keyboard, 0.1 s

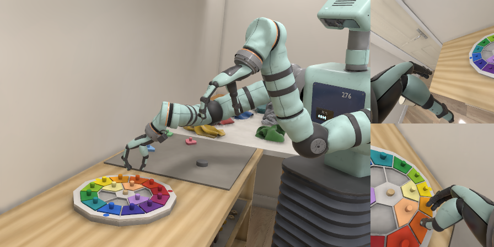R -125 429 1109, 0 100 0, -98 0 18, 26, tips 12 19 104, 20 58 105, 5 59 105. L 94 177 838, 0 100 0, 87 0 50, 81, tips 13 10 103, 18 -89 104, 3 -89 105. Base. Camera 504, 2 24 97, 100 -8 0

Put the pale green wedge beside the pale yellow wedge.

R> d3 r1 w29 e5
